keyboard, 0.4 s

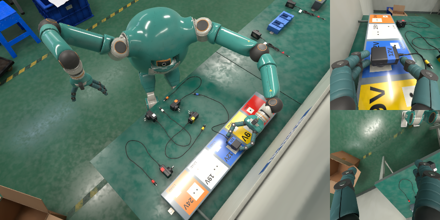R -379 840 576, 0 100 0, 96 0 28, 126, tips 0 -75 146, 12 74 147, -12 74 147. L 301 963 388, -71 46 -54, -61 -1 79, 67, tips 0 43 145, 12 -42 147, -12 -41 146. Base. Camera 1841, -3 86 50, 100 3 0

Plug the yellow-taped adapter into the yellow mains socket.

L> d6 r8 w5 z5 thumb 0 4 0 index 0 -3 0 middle 0 -4 0
